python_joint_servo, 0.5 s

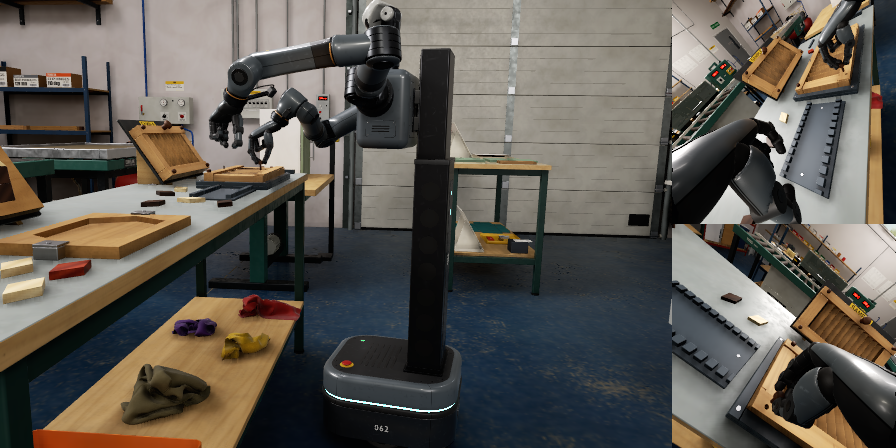R joints 61 14 -68 113 26 -102 82, 448 153 947, 0 0 -100, 98 19 0, 6, tips 16 34 123, 25 59 125, 6 54 124, -14 43 57. L joints 91 136 -99 123 123 -50 -36, 400 478 995, 0 0 -100, -87 50 0, 26, tips 17 -17 108, 27 -75 109, 6 -43 74, -13 -41 66. Torso joints 618. Base. Camera -316 1897 1051, 27 -95 -17, -96 -28 2
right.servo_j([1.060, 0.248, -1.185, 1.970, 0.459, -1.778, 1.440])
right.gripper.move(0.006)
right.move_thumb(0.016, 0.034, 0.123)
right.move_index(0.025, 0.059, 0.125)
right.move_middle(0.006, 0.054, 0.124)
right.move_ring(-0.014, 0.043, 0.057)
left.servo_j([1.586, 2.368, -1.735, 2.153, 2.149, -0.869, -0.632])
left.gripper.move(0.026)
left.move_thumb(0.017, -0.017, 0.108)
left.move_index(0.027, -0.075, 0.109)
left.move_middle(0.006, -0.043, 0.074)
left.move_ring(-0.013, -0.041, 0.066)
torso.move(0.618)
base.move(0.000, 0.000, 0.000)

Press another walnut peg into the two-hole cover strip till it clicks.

right.servo_j([1.023, 0.290, -1.230, 2.012, 0.398, -1.720, 1.486])
right.gripper.move(0.000)
right.move_thumb(0.018, 0.041, 0.122)
right.move_index(0.025, 0.053, 0.123)
right.move_middle(0.006, 0.053, 0.125)
right.move_ring(-0.013, 0.043, 0.057)
left.servo_j([1.585, 2.367, -1.737, 2.152, 2.149, -0.866, -0.633])
torso.move(0.619)
